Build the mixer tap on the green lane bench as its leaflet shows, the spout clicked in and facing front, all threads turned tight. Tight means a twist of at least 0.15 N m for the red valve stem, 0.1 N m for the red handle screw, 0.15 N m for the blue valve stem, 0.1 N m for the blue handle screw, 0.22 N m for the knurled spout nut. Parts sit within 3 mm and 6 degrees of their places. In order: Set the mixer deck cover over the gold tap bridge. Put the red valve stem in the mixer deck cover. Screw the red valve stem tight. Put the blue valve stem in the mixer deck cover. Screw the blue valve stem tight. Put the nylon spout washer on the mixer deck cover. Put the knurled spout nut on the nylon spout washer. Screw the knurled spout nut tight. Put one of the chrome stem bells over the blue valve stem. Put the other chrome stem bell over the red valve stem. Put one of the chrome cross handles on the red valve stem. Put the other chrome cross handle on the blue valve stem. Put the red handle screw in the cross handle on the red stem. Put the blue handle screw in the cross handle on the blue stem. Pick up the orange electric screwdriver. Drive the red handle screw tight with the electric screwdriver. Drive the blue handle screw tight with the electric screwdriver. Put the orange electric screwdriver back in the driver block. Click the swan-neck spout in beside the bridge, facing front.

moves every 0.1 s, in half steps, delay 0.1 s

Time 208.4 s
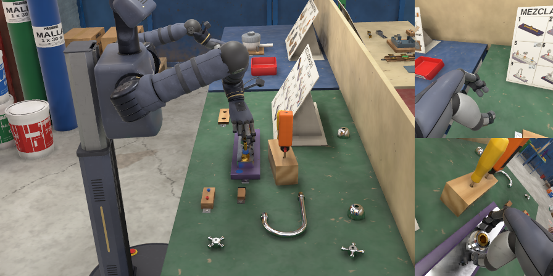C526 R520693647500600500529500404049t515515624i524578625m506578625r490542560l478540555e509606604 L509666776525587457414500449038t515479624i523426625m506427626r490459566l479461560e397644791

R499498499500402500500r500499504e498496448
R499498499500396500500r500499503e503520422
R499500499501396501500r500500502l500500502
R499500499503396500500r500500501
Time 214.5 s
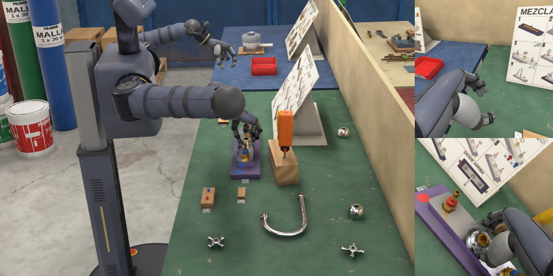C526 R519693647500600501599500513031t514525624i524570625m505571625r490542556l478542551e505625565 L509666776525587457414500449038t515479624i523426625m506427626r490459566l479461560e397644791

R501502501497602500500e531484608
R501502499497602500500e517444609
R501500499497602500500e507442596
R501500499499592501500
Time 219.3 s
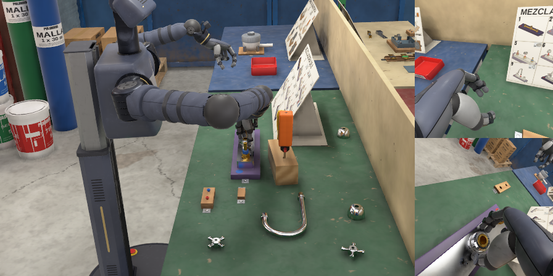C526 R519693646500600501468499595048t515515624i524578625m506578625r490540566l478539560e499628554 L509666776525587457414500449038t515479624i523426625m506427626r490459566l479461560e397644791

Rt500503500i500498500m500497500r501500500
R500500500t500508499i500496500m500496499r500500499
Rt502521495i499489498m500490497r500500497l500501498
Rt503530491i499484497m499485496l500500497
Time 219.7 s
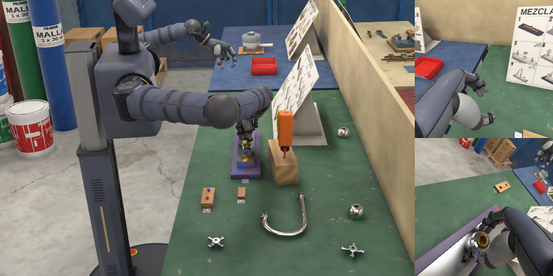C526 R520693646500600500468500595040t515520624i524575625m506575625r491540566l479539559e499627554 L509666776525587457414500449038t515479624i523426625m506427626r490459566l479461560e397644791

Rr500500497
R499498501500502500500t503534487i498484496m499483495r500500497l501500498
Rm500484494r500500497l501501498
Rt504538485i498481495m500480493r500500497l501501498
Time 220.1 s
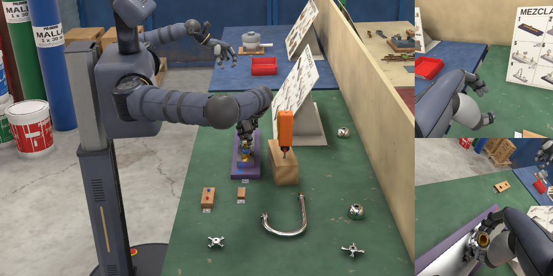C526 R520694646500600500468500595032t516524623i524570625m506571624r490540562l479539556e499627554 L509666776525587457414500449038t515479624i523426625m506427626r490459566l479461560e397644791

Rr500500497l500500498
R500500503500502500500l500500498
R499500501500512500500
R500500500500534500500t504539484i497483495r500501498l500501498
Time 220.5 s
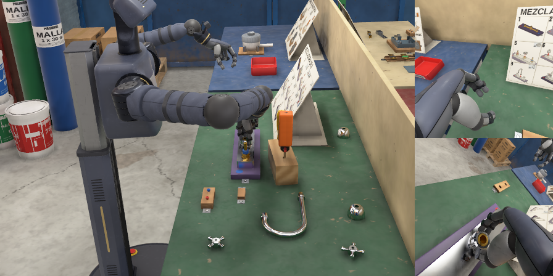C526 R520693646500600500469500595031t516524624i524569625m507571625r490540559l479540553e499627554 L509666776525587457414500449038t515479624i523426625m506427626r490459566l479461560e397644791

R500500500500550500500e484464487
R500500500500554500500
R500502500499554499500r499501499l500501499e487440502
R500502500500556500500
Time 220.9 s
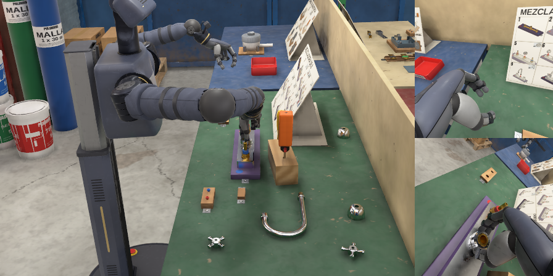C526 R519693646500600500500500600031t515524624i523569625m507571625r491541557l479541552e496621551 L509666776525587457414500449038t515479624i523426625m506427626r490459566l479461560e397644791

R500502500500554500500e493452513
R500502500499552501500r500502499e497492500
R499502501499552501500e503532489
R500502500500552500500e505558483
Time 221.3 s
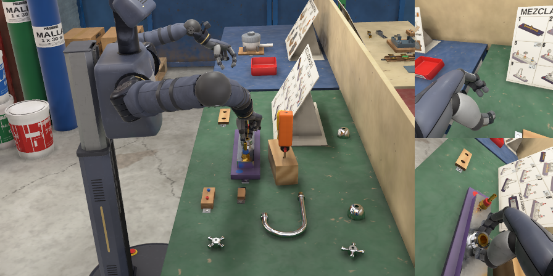C526 R519693646500600500538500592031t515524624i523569625m507571625r490542556l478542551e494612553 L509666776525587457414500449038t515479624i523426625m506427626r490459566l479461560e397644791

R500502500500560500500
R500502500500576500500
R501502501500590500500
R501502501500600500500
